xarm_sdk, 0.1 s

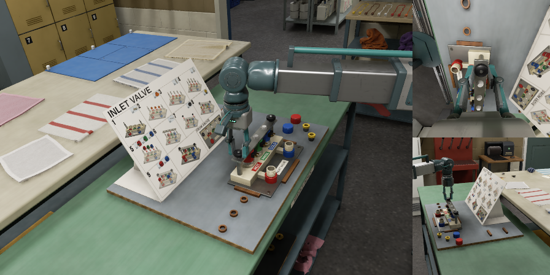R 681 226 135, 0 0 -100, 100 8 0, 28. Camera 289 939 709, 48 -69 -54, -85 -52 -9
arm.set_servo_cartesian([680.8, 226.4, 134.7, -179.9, 0.1, 94.8])
arm.set_gripper_position(244)

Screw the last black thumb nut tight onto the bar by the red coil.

arm.set_servo_cartesian([680.9, 226.6, 132.9, -179.9, 0.1, 54.8])
arm.set_gripper_position(144)
